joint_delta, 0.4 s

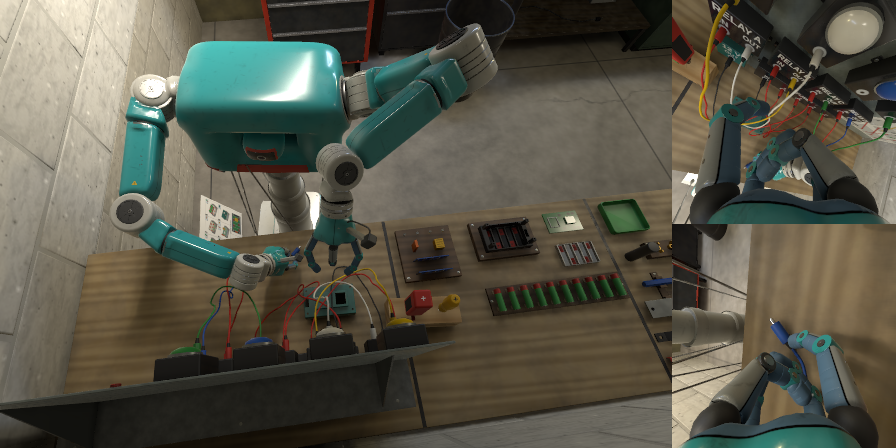R joints 80 19 -80 75 -62 72 -81, 370 57 891, -48 35 -80, 64 -49 -60, 0, tips 0 22 80, 15 0 123, 0 -8 98, -15 0 123. L joints 144 63 -121 113 -80 53 67, 502 187 1191, 60 -5 -80, 79 -7 60, 0, tips 0 -22 80, 30 0 124, 0 8 98, -30 0 123. Torso joints 443. Base. Camera 712 187 1860, -42 1 -91, 0 100 1

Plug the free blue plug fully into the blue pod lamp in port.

R493491498497498496496500t500502505i500500500m500491489r499500501 Lt500499505i500500500m500509489r500500500 B500500500
